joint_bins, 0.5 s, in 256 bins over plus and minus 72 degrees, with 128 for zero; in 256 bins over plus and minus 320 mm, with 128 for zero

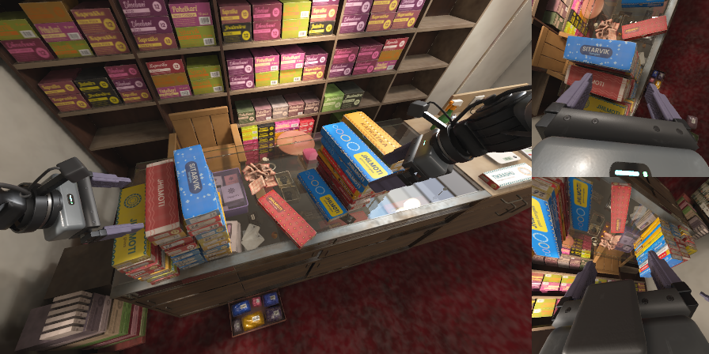R joints 118 46 -101 88 -70 27 -103, 592 -210 526, 24 42 -88, -89 45 -3, 94. L joints 28 94 8 139 -77 11 -95, 405 334 527, 57 -23 -79, -75 -55 -37, 94. Torso joints 578. Base. Camera 235 13 886, 63 11 -77, 17 -99 0

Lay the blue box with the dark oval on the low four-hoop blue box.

128 128 128 128 128 128 128 255 128 128 128 128 128 128 128 255 128 123 188 104
